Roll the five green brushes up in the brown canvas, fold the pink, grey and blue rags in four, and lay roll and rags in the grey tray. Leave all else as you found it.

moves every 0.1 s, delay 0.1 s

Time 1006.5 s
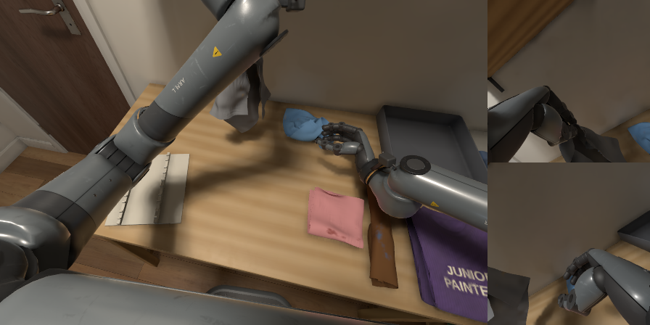C555 R554611348419526553555500584028t517525623i526569624m506569624r485570621e630564239 L507557370506594534493535407000t516465624i524449625m506451624r487452621e446587310 E508555

R495499500500504500500 L504503501497491501500
R495500500500504500500 L503502501497491501500
R495500500500504500500 L504501500497490500500
R496500500500503500500 L504502500497490500500e510491505
R496500500500503500500 L504502501497492501500e501486507
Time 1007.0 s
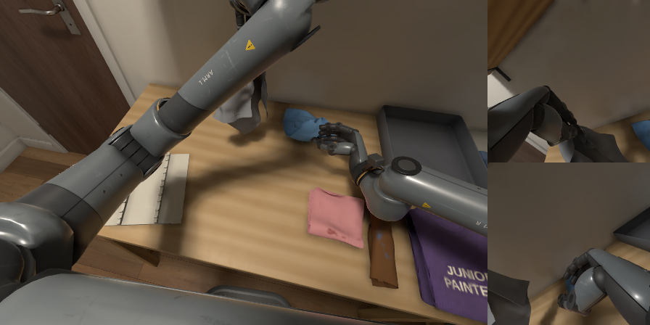C555 R552611348423526559561501579028t517525623i526569624m506569624r485570621e629566241 L509559370499596529510529405000t516465624i524449625m506450624r487452621e452583313 E508555

R496499500500503500500 L508499501498495501500e478463516
R496499500500503500500 L505500500498494500500e458438521
R496500499500503500500 L499503501497491500500e470448514
R496500499500503500500 L499503501496491500500e489463507
L501501500497495500500
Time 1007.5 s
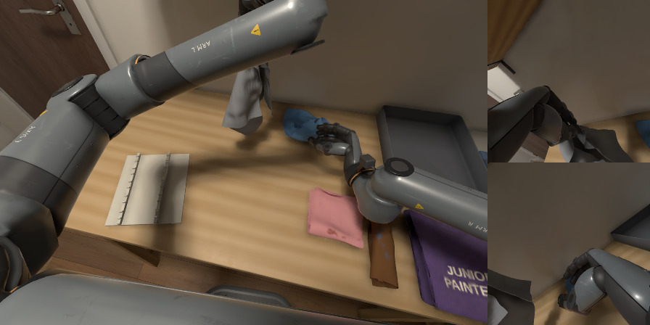C555 R550611348427526563565501576028t517525623i526569624m506569624r485570621e628568242 L511560370494597524524525406000t516465624i524449625m506450624r487452621e441560320 E508555

L501499500
hold
R499500500
hold
hold
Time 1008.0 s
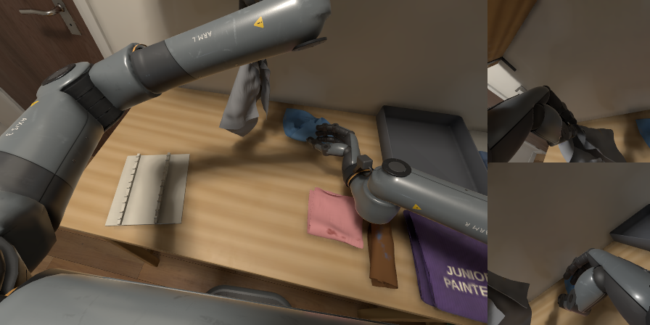C555 R550611348427526563566501576028t517525623i526569624m506569624r485570621e628569242 L511560370494597523525524406000t516465624i524449625m506450624r487452621e440559320 E508555

hold
hold
hold
hold
hold
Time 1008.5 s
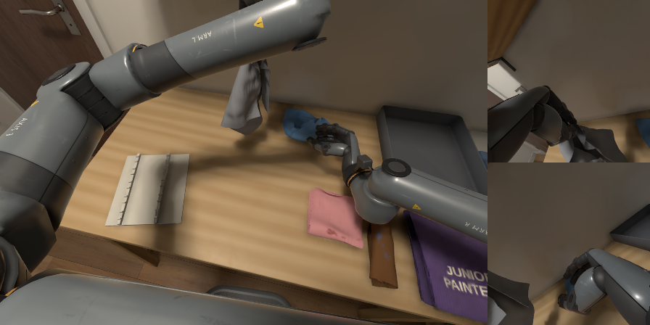C555 R550611348427526563566501576028t517525623i526569624m506569624r485570621e628569242 L511560370494597523525524406000t516465624i524449625m506450624r487452621e440559320 E508555

hold
hold
hold
hold
hold
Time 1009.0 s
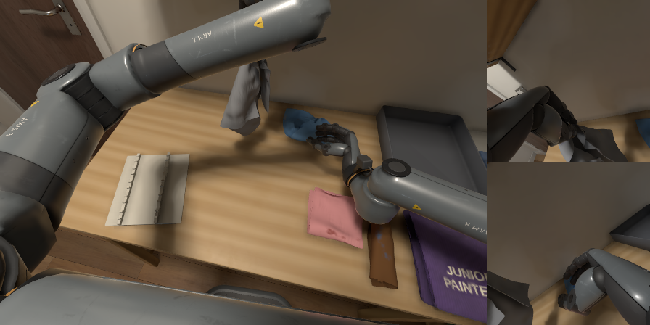C555 R550611348427526563566501576028t517525623i526569624m506569624r485570621e628569242 L511560370494597523525524406000t516465624i524449625m506450624r487452621e440559320 E508555

hold
hold
hold
hold
hold
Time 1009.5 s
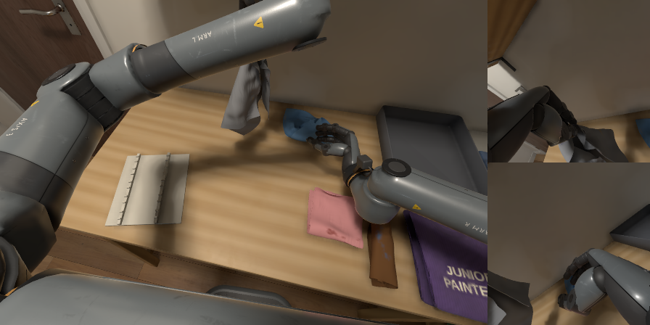C555 R550611348427526563566501576028t517525623i526569624m506569624r485570621e628569242 L511560370494597523525524406000t516465624i524449625m506450624r487452621e440559320 E508555

hold
hold
hold
hold
hold
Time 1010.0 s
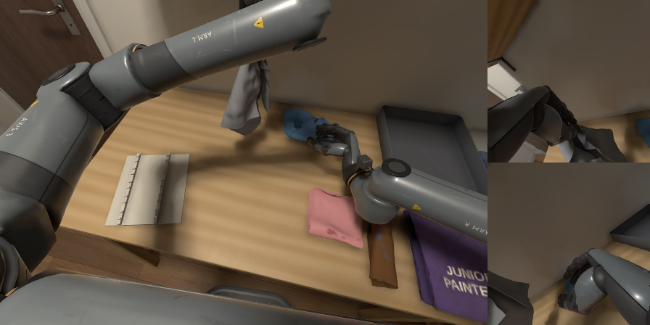C555 R550611348427526563566501576028t517525623i526569624m506569624r485570621e628569242 L511560370494597523525524406000t516465624i524449625m506450624r487452621e440559320 E508555

hold
hold
R491498502500503500500t500496500i500503500m500503500r500503500
R483497505500506500500
R480497506500507500500t500497500
R480496506500507500500
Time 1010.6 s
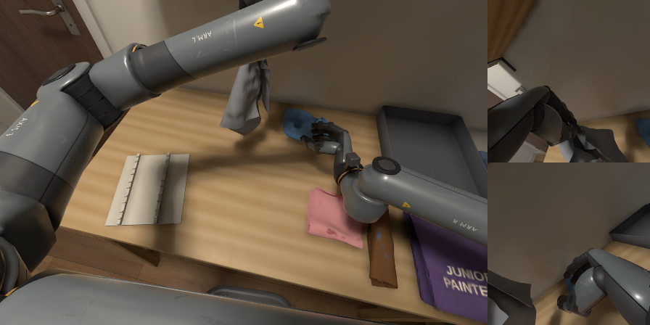C555 R544610350432526568571501571034t517522623i526572624m506572624r485572621e625575247 L511560370494597523525524406000t516465624i524449625m506450624r487452621e440559320 E508555

R480496505500507500500
R480496505501506500500
R480497505500506500500
R481497506500507500500
R483497507500506500500
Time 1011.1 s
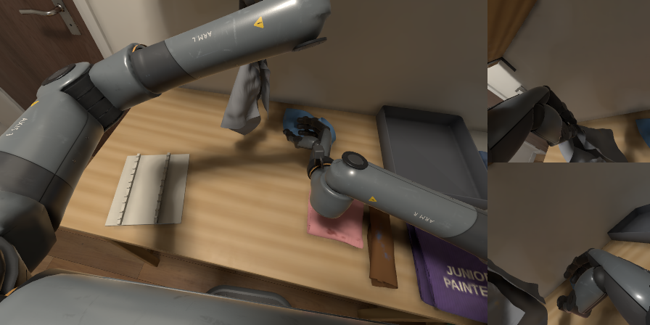C555 R534608353441526576579500561034t517522623i526572624m506572624r485573621e617586256 L511560370494597523525524406000t516465624i524449625m506450624r487452621e440559320 E508555

R486498507500504500500
R487498507500502500500
R487499508500502500500
R487499508500503500500
R487499507500503500500
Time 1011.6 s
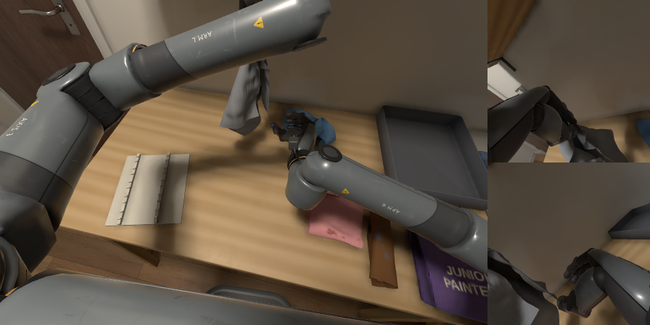C555 R526608358446526580583501556034t517522623i526572624m506572624r485573621e609593263 L511560370494597523525524406000t516465624i524449625m506450624r487452621e440559320 E508555

R487498507500503500500
R488498507500503500500e487505513
R493499504 Le497498500
hold
hold
